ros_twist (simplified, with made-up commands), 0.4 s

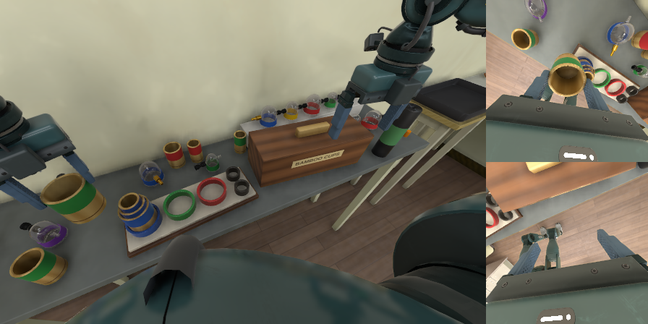R 348 -339 252, 0 0 -100, -2 -100 0, 110. L 376 234 214, 0 0 -100, 51 -86 0, 66. Base. Camera 106 -21 493, 65 -18 -74, -26 -96 0

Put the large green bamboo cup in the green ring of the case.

right_twist: {linear: {x: 0.000, y: 0.000, z: 0.000}, angular: {x: 0.00, y: 0.00, z: 0.00}}
right_gripper: {position: 0.110}
left_twist: {linear: {x: 0.042, y: -0.240, z: 0.005}, angular: {x: -0.01, y: 0.00, z: 0.06}}
left_gripper: {position: 0.060}
cmd_vel: {linear: {x: 0.000, y: 0.000}, angular: {z: 0.000}}
